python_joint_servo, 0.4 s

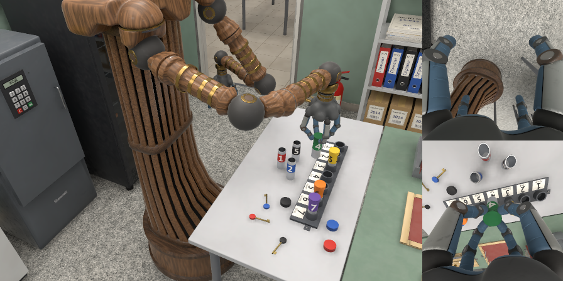R joints 20 81 -94 94 82 -86 42, 658 37 1034, -1 1 -100, 84 53 -1, 36, tips 0 -28 177, 28 1 177, -1 28 178, -29 0 178. L joints 15 36 128 118 -27 -94 96, -49 551 751, 0 0 -100, 38 93 0, 195, tips 0 110 179, 110 0 179, 0 -110 179, -110 0 179. Torso joints 444. Base. Camera 880 -1167 1937, -41 68 -61, 88 47 -6
right.servo_j([0.350, 1.413, -1.640, 1.641, 1.423, -1.505, 0.736])
right.gripper.move(0.036)
right.move_thumb(0.000, -0.028, 0.177)
right.move_index(0.028, 0.001, 0.177)
right.move_middle(-0.001, 0.028, 0.178)
right.move_ring(-0.029, 0.000, 0.178)
left.servo_j([0.265, 0.622, 2.242, 2.065, -0.473, -1.639, 1.680])
left.gripper.move(0.195)
left.move_thumb(0.000, 0.110, 0.179)
left.move_index(0.110, 0.000, 0.179)
left.move_middle(0.000, -0.110, 0.179)
left.move_ring(-0.110, 0.000, 0.179)
torso.move(0.444)
base.move(0.000, 0.000, 0.000)

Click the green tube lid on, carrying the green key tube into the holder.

right.servo_j([0.282, 1.365, -1.670, 1.418, 1.382, -1.433, 0.425])
right.gripper.move(0.022)
right.move_thumb(0.000, -0.002, 0.162)
right.move_index(-0.008, 0.000, 0.155)
right.move_middle(0.000, -0.010, 0.154)
right.move_ring(0.009, 0.000, 0.154)
left.servo_j([0.266, 0.621, 2.242, 2.065, -0.472, -1.641, 1.679])
